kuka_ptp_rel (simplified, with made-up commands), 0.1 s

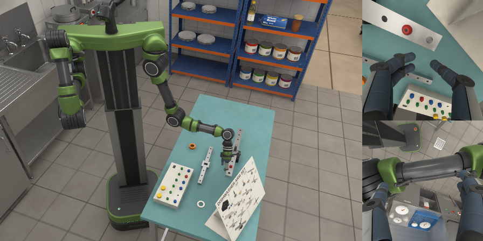R joints -4 81 128 -3 111 2, 253 -201 1659, 0 0 -100, 100 0 0, 126, tips 0 -75 146, 12 74 147, -12 74 147. L joints 58 14 79 36 -79 109, 394 614 986, -2 1 -100, 99 -17 -2, 27, tips 0 23 145, 12 -21 146, -12 -21 146. Torso joints 844. Base. Camera 1488 93 2451, -72 15 -68, 17 98 3

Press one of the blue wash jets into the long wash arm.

R: PTP_REL {A1 -0.13, A2 0.01, A3 0.00, A4 -0.08, A5 -0.01, A6 0.09}
L: PTP_REL {A1 -3.07, A2 -1.95, A3 2.58, A4 -0.98, A5 1.21, A6 2.97}
L: GRIP(27.2)
